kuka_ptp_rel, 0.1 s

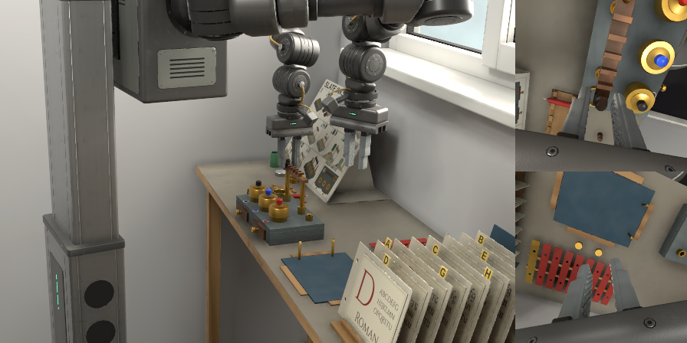R joints 98 36 -113 130 -72 -7 -20, 400 -239 252, 0 0 -100, -37 93 0, 22. L joints 83 15 -113 103 -68 -12 -101, 448 113 147, 0 0 -100, -99 14 0, 24. Torso joints 895. Base. Camera -502 -1456 701, 46 84 -30, 88 -47 3

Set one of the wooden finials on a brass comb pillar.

L: PTP_REL {A1 0.10, A2 -0.02, A3 0.07, A4 0.20, A5 -0.12, A6 0.04, A7 0.22}
